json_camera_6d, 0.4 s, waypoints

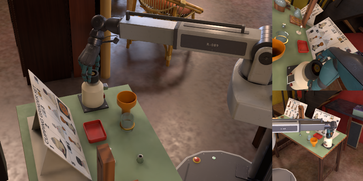R -199 -72 1568, -6 76 64, -41 57 -71, 71, tips 15 3 122, 24 89 123, 6 89 123, -8 30 71, -17 31 62. Camera 1132, 6 -76 -64
{"arm": {"position": [-0.199, -0.072, 1.568], "rotation": [0.913, 0.300, -0.278, -0.405, 0.571, -0.714], "gripper": 0.071, "thumb": [0.015, 0.003, 0.122], "index": [0.024, 0.089, 0.123], "middle": [0.006, 0.089, 0.123], "ring": [-0.008, 0.030, 0.071], "little": [-0.017, 0.031, 0.062]}}

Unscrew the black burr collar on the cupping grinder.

{"arm": {"position": [-0.199, -0.073, 1.568], "rotation": [0.284, 0.630, -0.723, -0.957, 0.138, -0.256], "gripper": 0.070, "thumb": [0.015, 0.004, 0.122], "index": [0.024, 0.090, 0.123], "middle": [0.006, 0.090, 0.123], "ring": [-0.008, 0.031, 0.075], "little": [-0.018, 0.032, 0.066]}}
